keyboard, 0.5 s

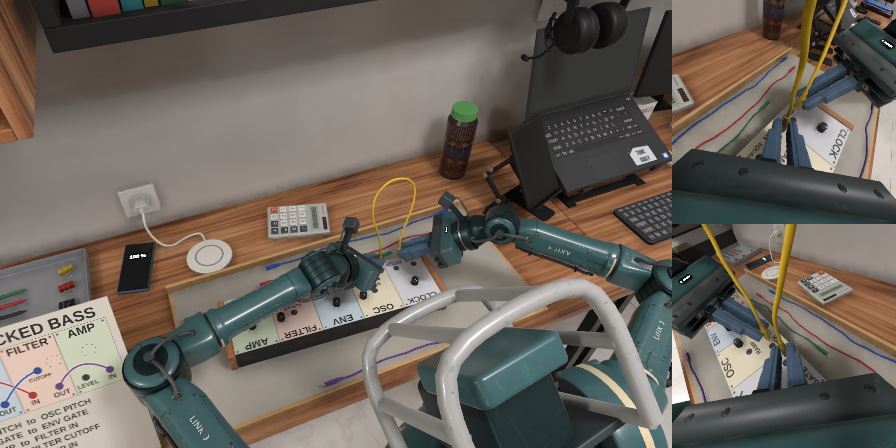R 147 796 705, -81 55 17, 20 -1 98, 8. L 86 802 680, 55 57 61, 75 0 -66, 8. Base. Camera 919, 0 71 70, 100 0 0

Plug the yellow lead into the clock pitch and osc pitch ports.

R> d1 f1 s1 x8 L> f1 x8
